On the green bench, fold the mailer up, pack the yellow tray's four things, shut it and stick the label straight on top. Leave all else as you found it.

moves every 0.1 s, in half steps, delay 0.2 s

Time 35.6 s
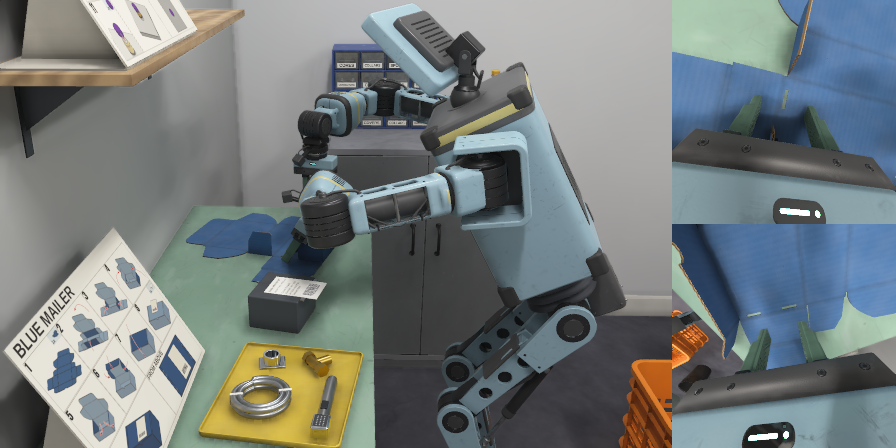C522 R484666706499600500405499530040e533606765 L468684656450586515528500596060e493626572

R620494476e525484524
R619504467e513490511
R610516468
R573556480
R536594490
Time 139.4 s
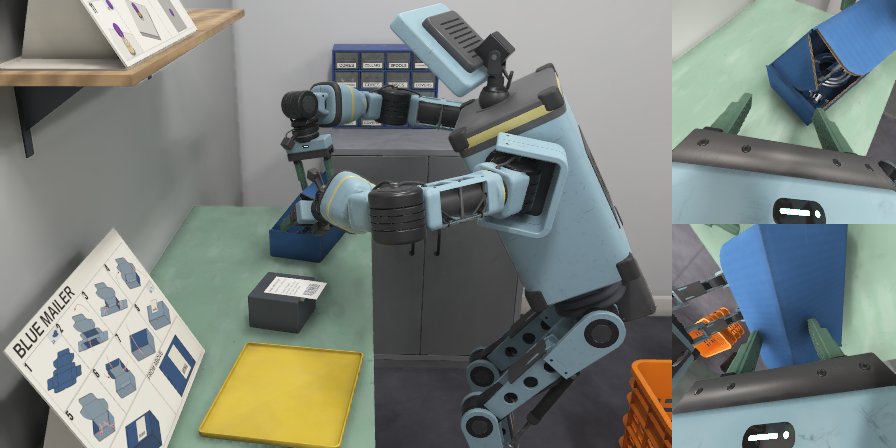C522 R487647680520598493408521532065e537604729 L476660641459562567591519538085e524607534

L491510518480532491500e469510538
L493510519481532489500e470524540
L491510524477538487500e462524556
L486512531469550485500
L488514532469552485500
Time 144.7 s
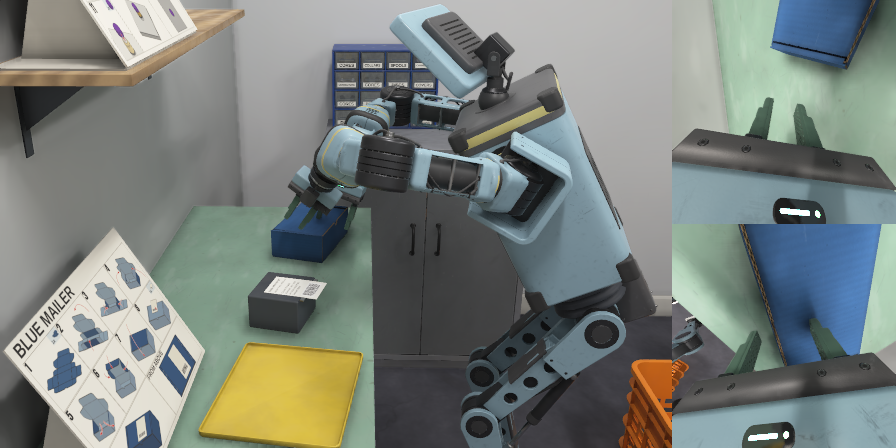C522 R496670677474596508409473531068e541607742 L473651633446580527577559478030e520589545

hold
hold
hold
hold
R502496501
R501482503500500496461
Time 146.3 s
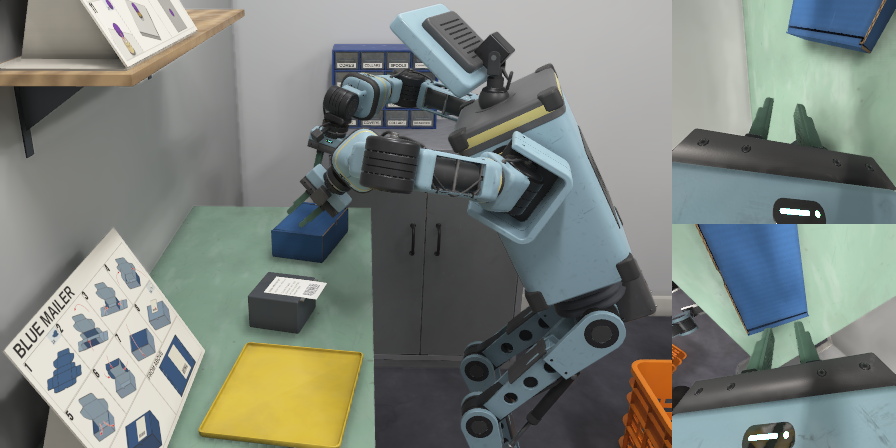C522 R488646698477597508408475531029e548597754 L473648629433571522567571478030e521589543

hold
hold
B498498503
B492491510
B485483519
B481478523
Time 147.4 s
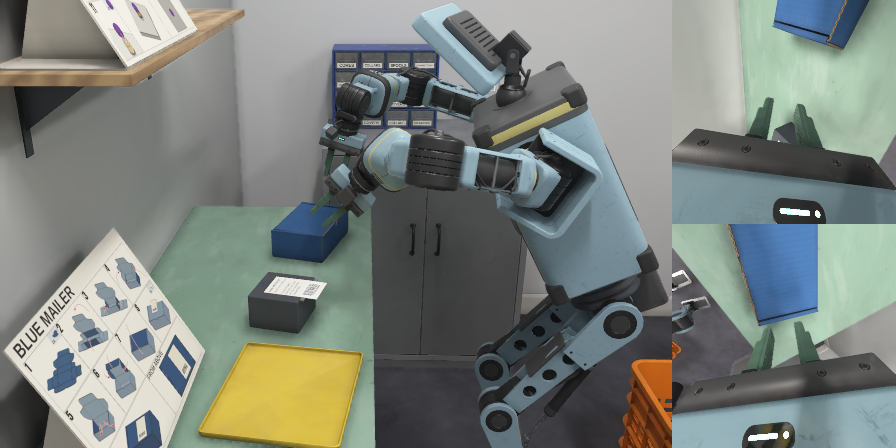C522 R496645697476597506406475524029e552596757 L487648626431570517568571483030e540589544

hold
hold
hold
hold
L501502485
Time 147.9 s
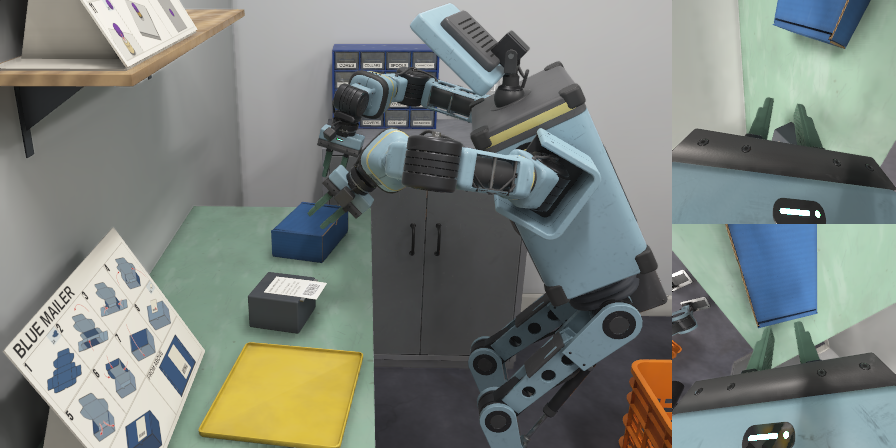C522 R495646696476597506406476524029e551596756 L486648626431571517569571483030e539589544

L508504467
L514508439500502500500e544534437
L517510413e570552413
L519512396500504500500
L521514391500504500500
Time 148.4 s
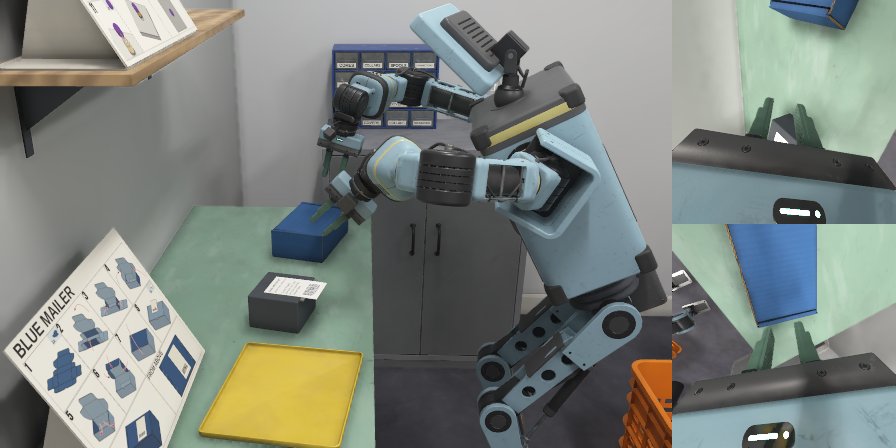C522 R495646697476597506406476524029e551596756 L488649615432571517569571482030e545593536

L522514389500502500500
L523514391500502500500
L522514395500504500500
L518512404
L513510430
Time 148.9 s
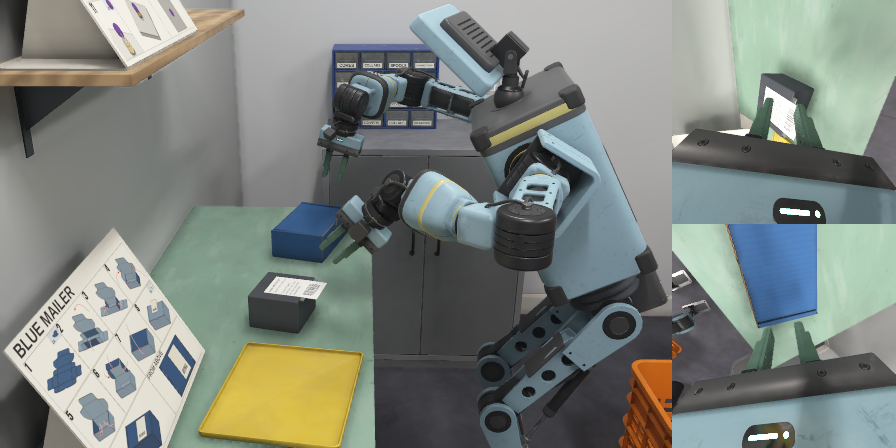C522 R495646696476597506406476524029e551596756 L494653585432571520568571481030e575611514

L508506456498502499500
L503502480
hold
hold
L497512501503498510500
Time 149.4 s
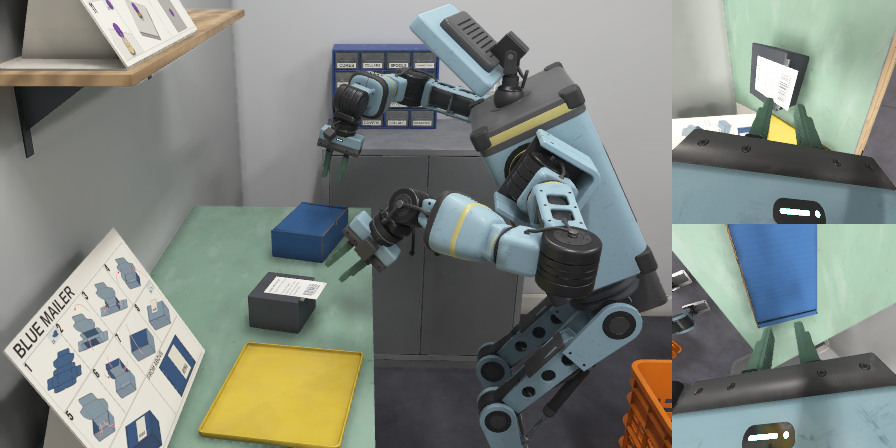C522 R495646696477597506406476524029e551596756 L496655571432571521567571479030e593621510

L495522502507498522500
L495530502509498529500
L495532502510498531500
L495532502511500534500e535536504
L492528505510500531500e524538505
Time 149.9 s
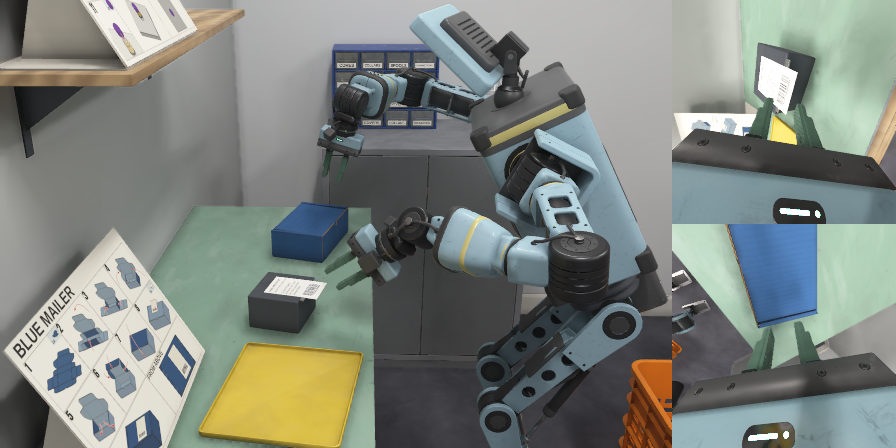C522 R495646696476597506406476524029e551596756 L495660572421558523555582484030e597623510

L482522508506500524500e494522504
L473514509503500514500e468492499
L466504511502500507500e448468498
L469496510e449464498
L476490506e463474501
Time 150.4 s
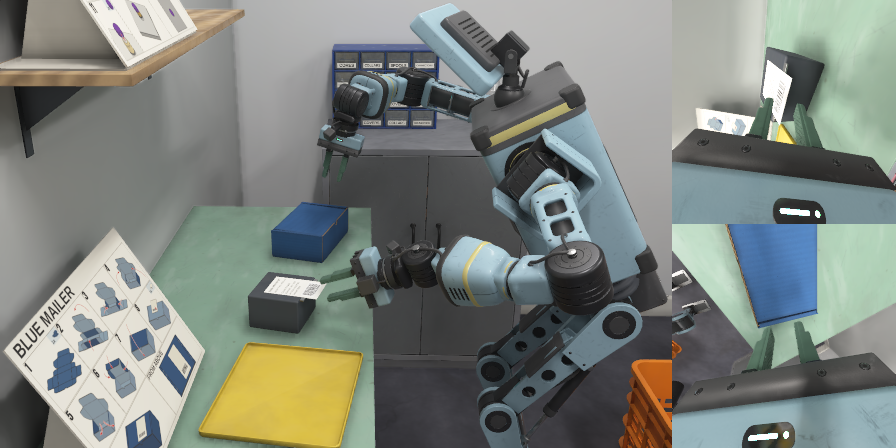C522 R495646696476597506406476524029e551596756 L491666574411538526536593490030e598628511

L486490503500500500470
hold
hold
hold
hold
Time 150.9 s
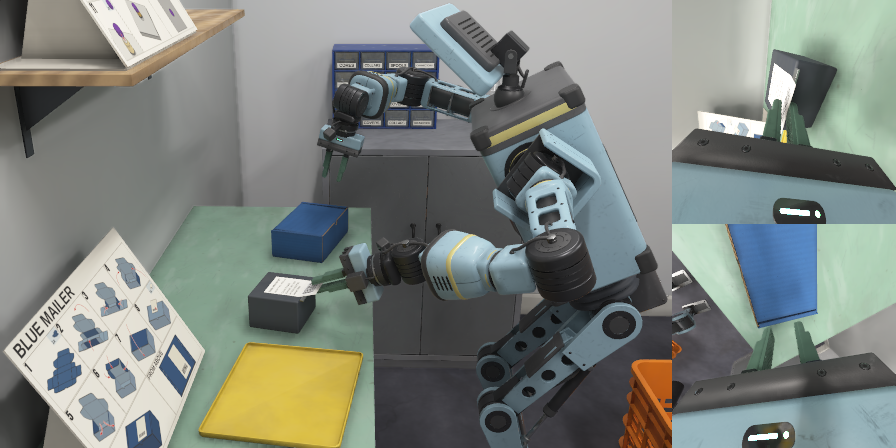C522 R495646696476597506406476524029e551596756 L486665575411537526536593490002e590622511

hold
hold
hold
L500482500
L503460499
L504430500
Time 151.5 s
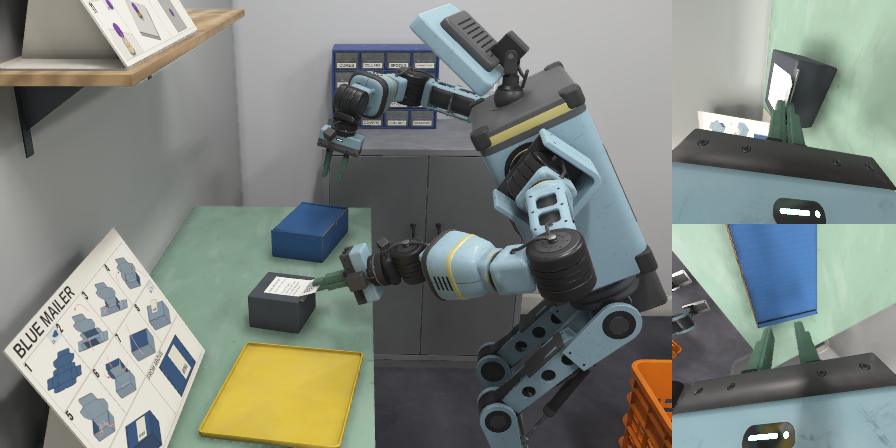C522 R495646696477597506406476524029e551596756 L486664575411537526536593490000e590623511

L504406506
L504420546
L504450589
L501476613
L502496622500502500500
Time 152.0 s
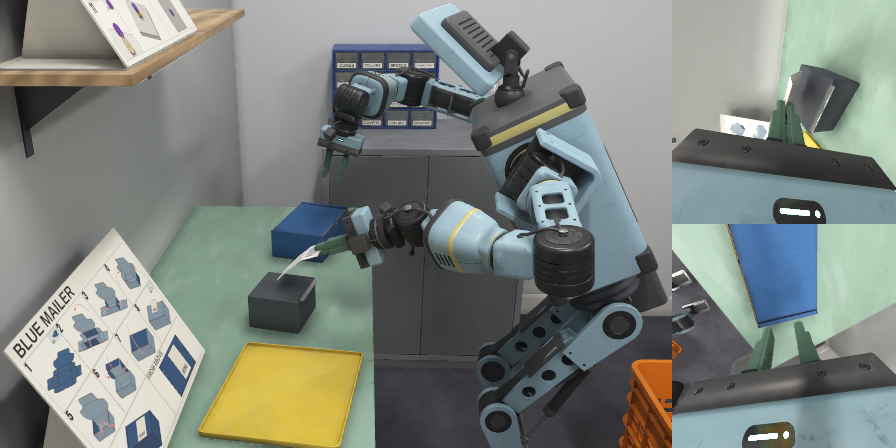C522 R495646696476597506406476524029e551596756 L487645582411538526536593490000e591620511

L501504626
L501504624
L503504625
L502506627
L501504626500502500500
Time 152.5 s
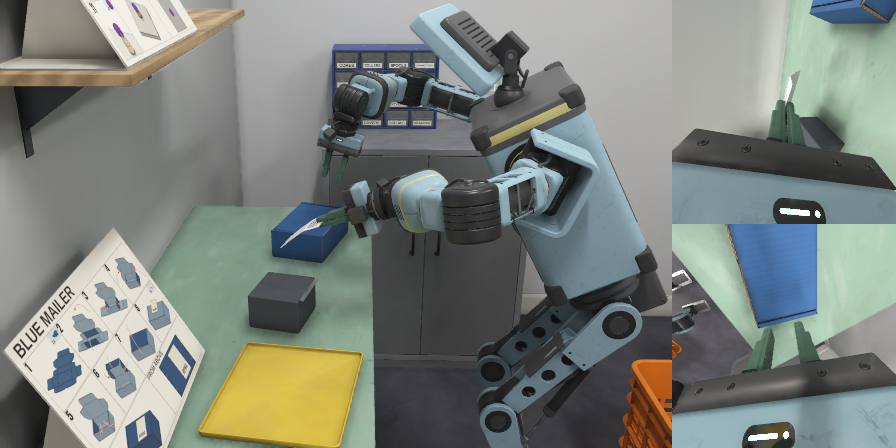C522 R495646696477597506406476524029e551596756 L488644616411538527536593489000e555605525

L502504627e409488631
L503504625500502500500e426492633
L502504627e442500634
L502504622500502500500e458506627
L502506616e471506619
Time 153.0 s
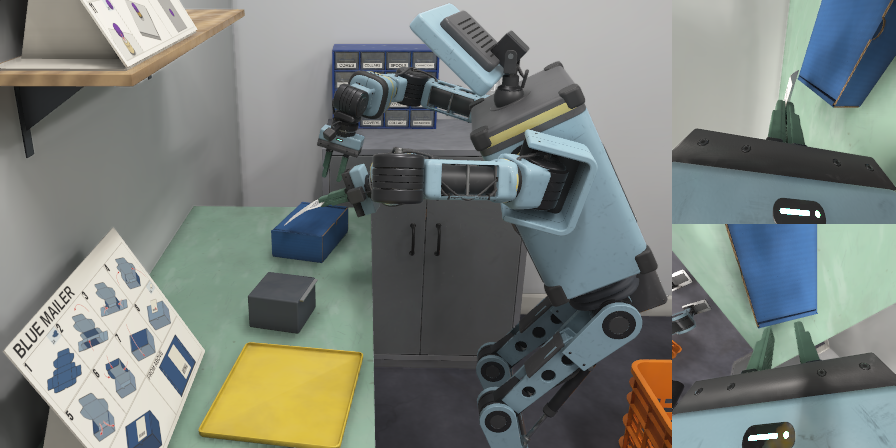C522 R495646696477597506406476524029e551596756 L488645651411538527536593489000e526601560

L504514589e483510592
R499500497500500500470 L503524561e491516565
R489504490 L503536531
R473512480500502500500 L503542510
R450518462500504500500 L503542499
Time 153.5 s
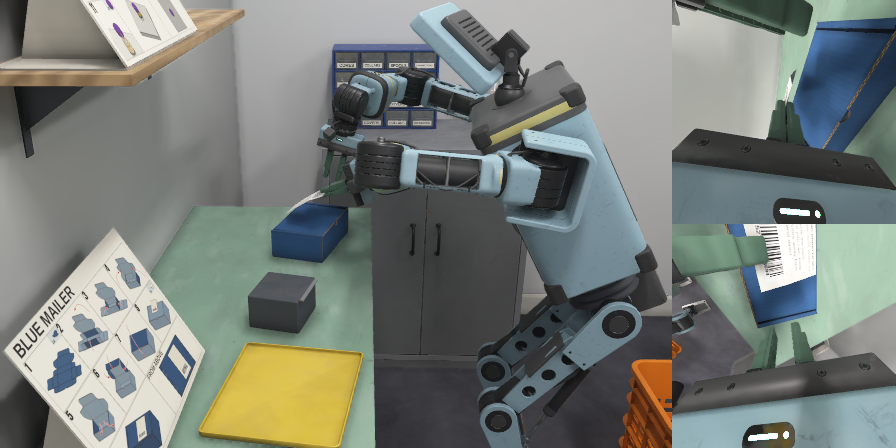C522 R494646696477597506406476524014e551596756 L488650676412538528536593489000e519603588

R432526447500506500500 L503544499
R424528440499508502500 L503540499
R425528443499506502500 L503532499
R446520457499504502500 L503518499
R465512474499504502500
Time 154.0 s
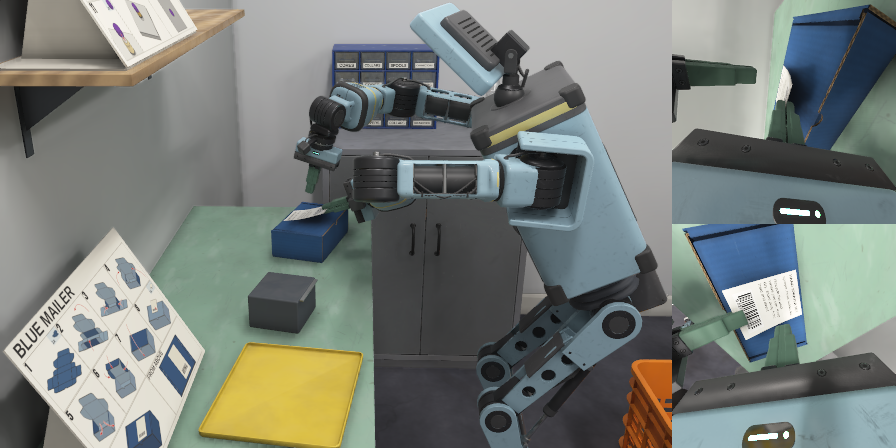C522 R478652684477597507407476529000e544600739 L489661676412537528536593489000e518612591

R483504489 L500500500
hold
hold
hold
R499508502 L506500500500502500500
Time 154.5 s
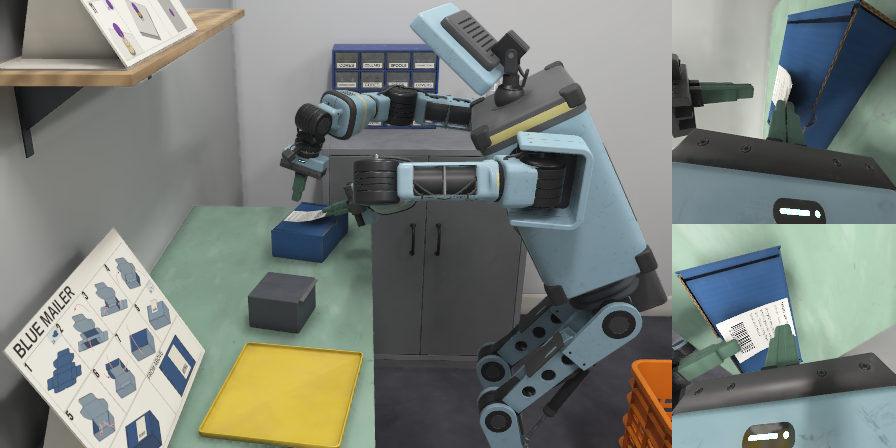C522 R472654679477597507408476531000e541603727 L489663676412537528536593489000e518613592

R499520508 L515502501500506500500e500494500
R498534512e500512511 L513504500
R496540516e498516510 L504506500
R497534514e500514511
R498526510
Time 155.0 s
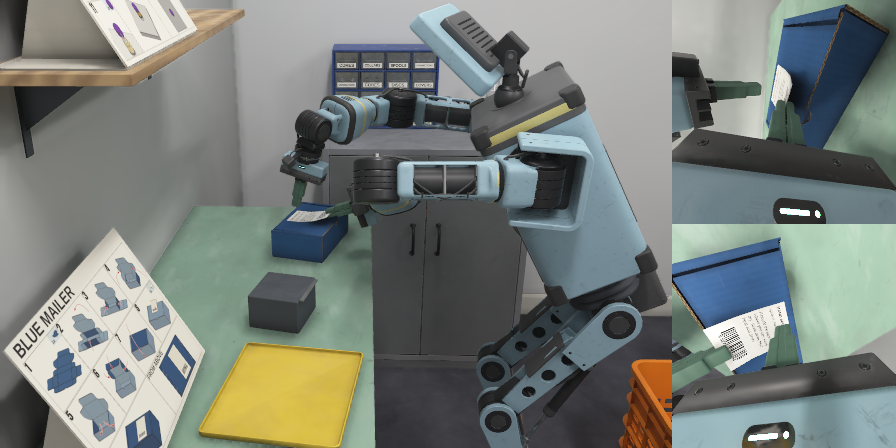C522 R471659680477597507408476531000e541605728 L491663676412537530535593488000e518613591

R500512504
hold
hold
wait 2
R498514499 L499500502
R500526500 L499502502
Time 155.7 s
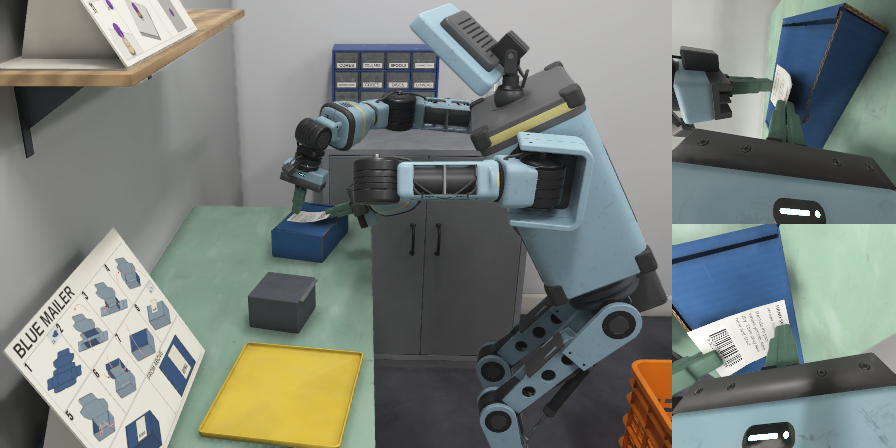C522 R471664682477597507408476531000e541608730 L491664676412537530535593488000e518613591

R500524500
R500518500
hold
L499500502500500500512
hold
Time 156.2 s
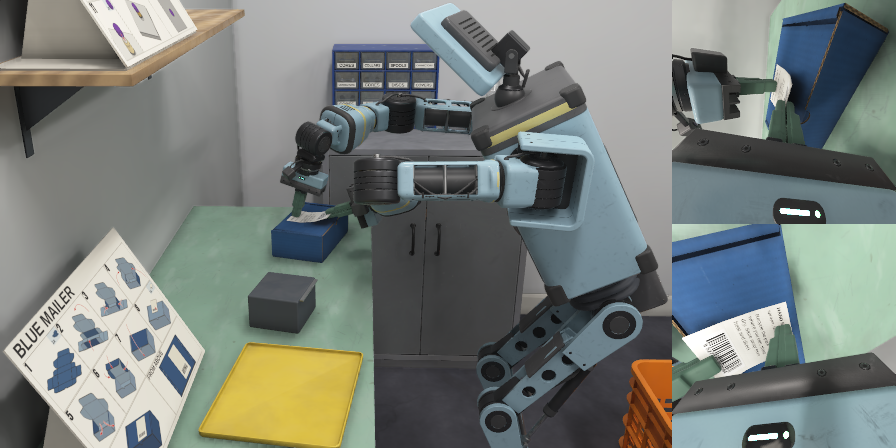C522 R471667682476597507408475531000e541609730 L491664676412537530535593488000e518613591

hold
L503498497
L510496495
L525496490
R500514500 L537492486
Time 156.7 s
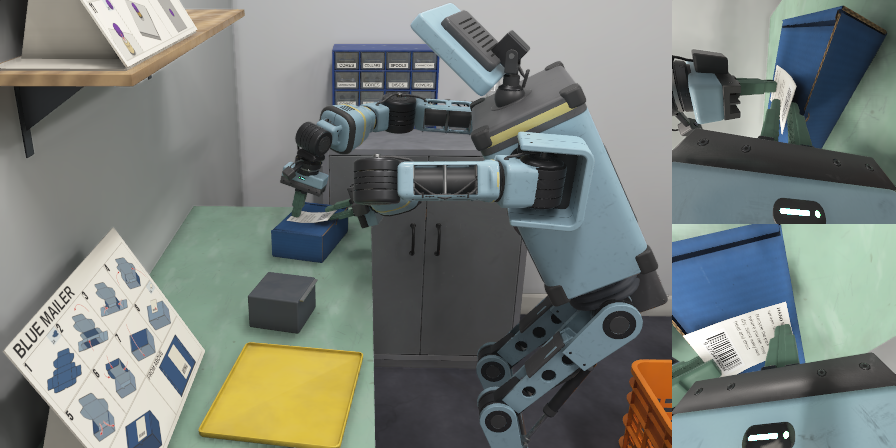C522 R471667682476597507408475531000e541609730 L492663676412537530535593488012e518613592

R500502500 L547486483
R505490498 L552480481500500500518e500488504
R536490490 L552474481
R563496480 L547470483
R546510485e504494518 L529480491
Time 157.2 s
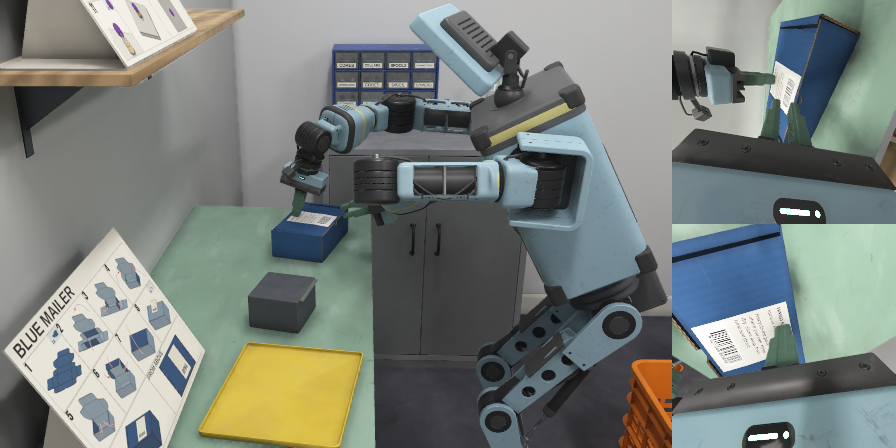C522 R471666682477597507408476531000e541609730 L503660672412537530535593488014e518612591

R515520495
R500520500
hold
R498502499
R505490498
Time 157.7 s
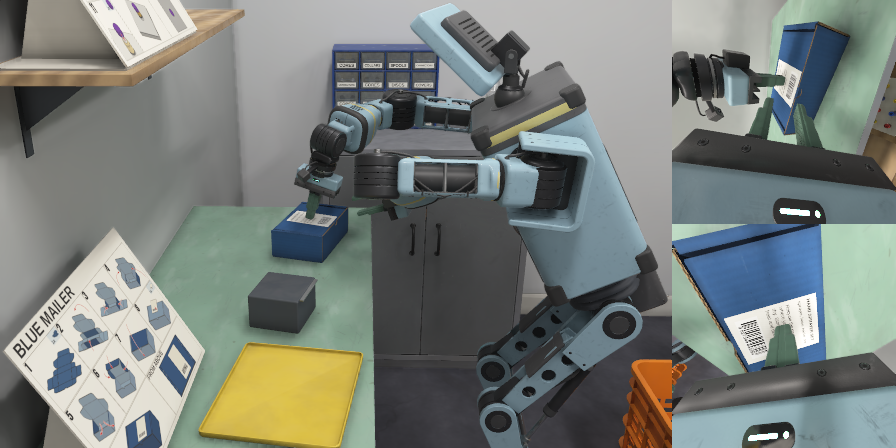C522 R480667679476597507408475531000e542608735 L510656670412537530535593488030e518610592

R535488487
R561496480
R545510487
R515520495
R500522500
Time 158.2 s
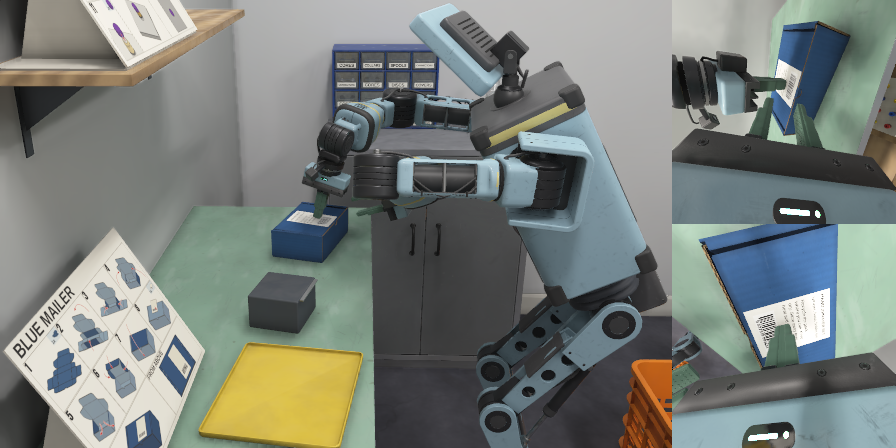C522 R487666677477597507408476531000e542607737 L509656670412537530535593488030e518610592

R498516499
R498518499
hold
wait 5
R498500499e500490496 L495498490500500496540
R499478502501500498540 L494492476498500493540
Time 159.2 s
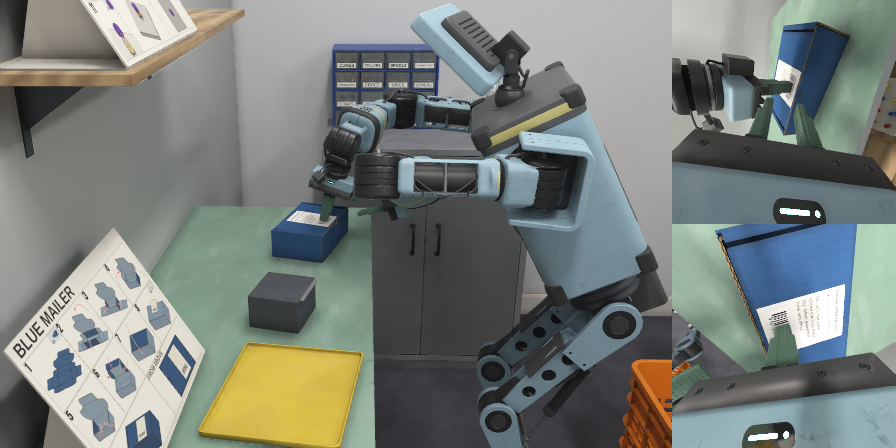C522 R490668676476597507408475531000e542608738 L510656670412537530535593488030e518610592

R503438510501500503540 L491482456496498488540
R513406522502500507540 L489476438494496481533
R521392531504500512540 L485474426493496478500e522460406
R519398537504500512540e526440539 L489474432492498480500
R515426529504500508532 L493480450495498485500
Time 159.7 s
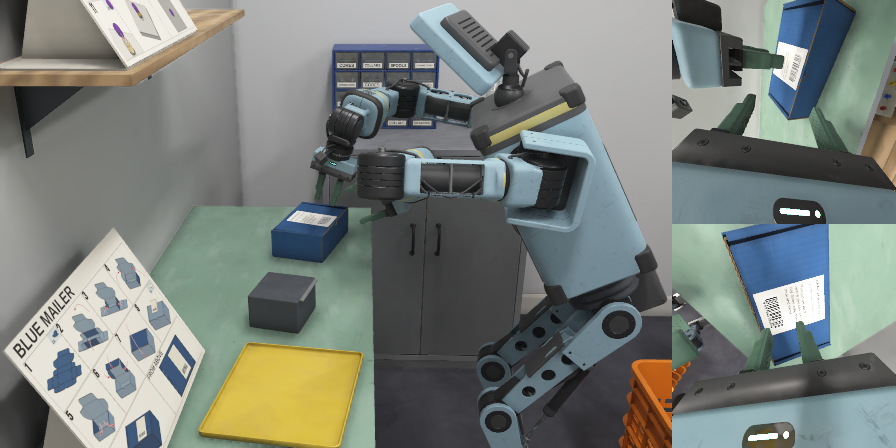C522 R491653679474596509409472531040e544601740 L508652659417548528546588485080e520606580

R508450518502500507500 L496488471497498490500
R505484510 L499498487498500495500
hold
hold
hold
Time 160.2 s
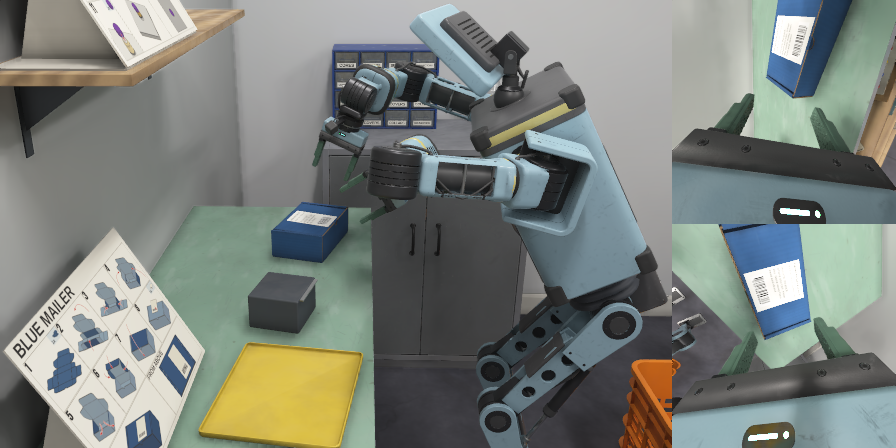C522 R494638685467594511411466531080e548591747 L506648649422557525555582483080e525599564

hold
hold
hold
hold
hold
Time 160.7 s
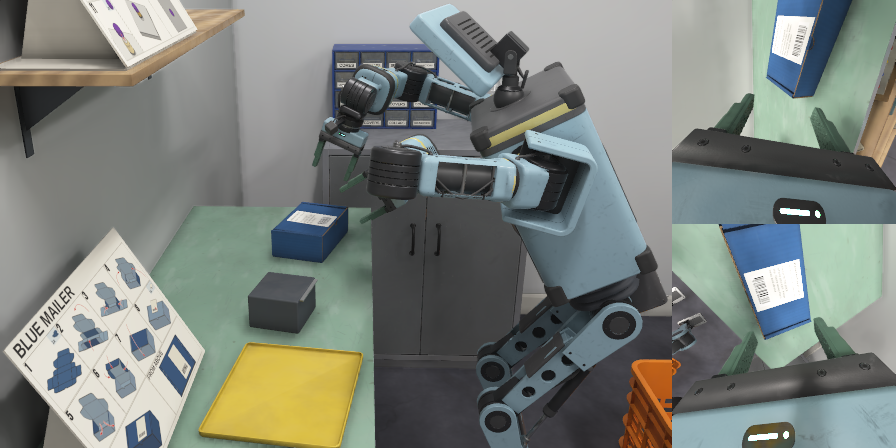C522 R494638685468594511411466531080e548591747 L506648649422557525554582483080e525599564

hold
hold
hold
hold
hold
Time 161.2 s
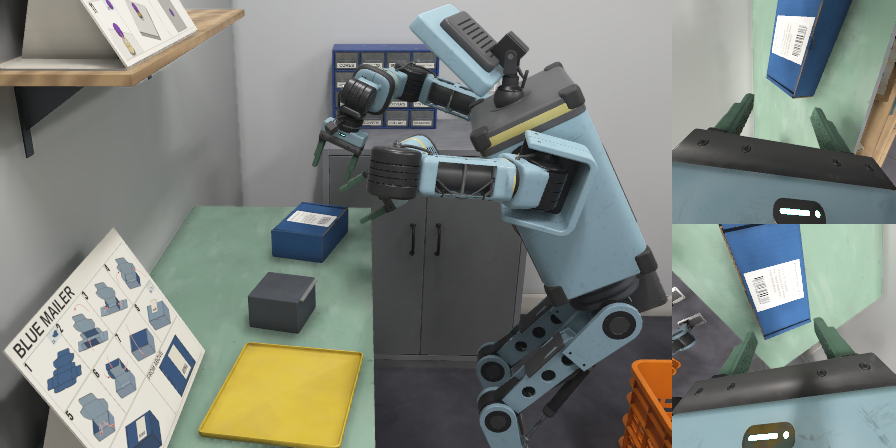C522 R494638685468594511411466531080e548591747 L506648649422557525554582483080e525599564

done
